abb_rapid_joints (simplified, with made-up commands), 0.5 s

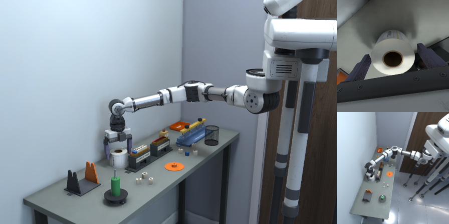R joints 44 84 -97 74 -94 82 -108, 848 -73 52, 0 0 -100, -67 -75 0, 103. Torso joints 639. Base. Camera 354 1330 704, 18 -94 -29, -98 -19 1
MoveAbsJ [43.8,84.2,-96.9,73.6,-93.8,81.7,-107.7], v10, fine, tool0;
g_MoveTo 102.8;
Set_torso [639.3];
Set_base [0.0,0.0,0.0];

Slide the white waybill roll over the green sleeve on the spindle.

MoveAbsJ [43.9,83.5,-96.2,73.6,-94.7,82.1,-107.8], v10, fine, tool0;
g_MoveTo 76.8;
Set_torso [638.2];
Set_base [-0.2,0.0,0.0];
